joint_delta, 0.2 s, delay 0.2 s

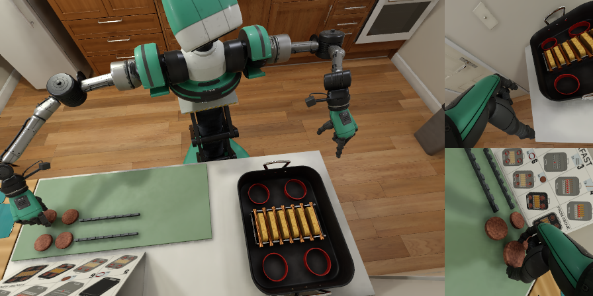R joints 68 93 -76 58 132 -52 -75, 416 -710 48, 9 -18 -98, 93 36 2, 35, tips 16 12 124, 15 80 125, 6 44 68, -10 41 60, -21 40 55. L joints 86 87 -62 122 72 -78 45, 469 351 200, 0 0 -100, -98 -17 0, 63, tips 15 7 124, 15 -100 126, 6 -43 74, -10 -41 66, -21 -39 59. Torso joints 244. Base. Camera 763 -100 846, -50 11 -86, 25 97 -2

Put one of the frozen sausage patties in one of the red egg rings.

R560579500718381521662485t500505500i500495501m500500500r500500500l501500500 L499500499500499501500499t500500500i500500500m500500500r500500500l501500500 B500500500
